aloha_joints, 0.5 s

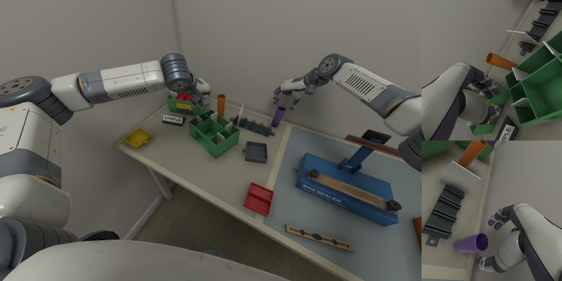R joints 91 25 -92 48 110 -55 -46, 758 -166 136, 15 -9 -98, 51 86 0, 62, tips 15 8 125, 23 85 125, 6 86 126, -10 40 66, -22 39 60. L joints 91 49 -87 108 55 -68 31, 614 190 173, 21 26 -94, -88 48 -6, 14, tips 15 -32 124, 24 -61 125, 6 -61 125, -10 -40 66, -22 -39 59. Torso joints 628. Base. Head 14 49. Camera 126 19 537, 64 16 -75, 24 -97 0
[1.595, 0.848, -1.520, 1.885, 0.962, -1.187, 0.549, 0.14, 0.015, -0.032, 0.124, 0.024, -0.061, 0.125, 0.006, -0.061, 0.125, -0.010, -0.040, 0.066, -0.022, -0.039, 0.059, 1.592, 0.442, -1.614, 0.843, 1.912, -0.955, -0.799, 0.65, 0.015, 0.008, 0.125, 0.023, 0.085, 0.125, 0.006, 0.086, 0.126, -0.010, 0.040, 0.066, -0.022, 0.039, 0.060, 0.628, 0.000, 0.000, 0.000, 0.240, 0.851]

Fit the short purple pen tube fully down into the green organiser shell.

[1.595, 0.848, -1.520, 1.886, 0.962, -1.187, 0.549, 0.14, 0.015, -0.032, 0.124, 0.024, -0.061, 0.125, 0.006, -0.061, 0.125, -0.010, -0.040, 0.066, -0.021, -0.039, 0.059, 1.531, 0.425, -1.594, 0.796, 1.906, -0.926, -0.850, 0.47, 0.015, 0.015, 0.125, 0.023, 0.075, 0.125, 0.006, 0.074, 0.126, -0.010, 0.040, 0.066, -0.021, 0.039, 0.060, 0.628, 0.000, 0.000, 0.000, 0.238, 0.851]
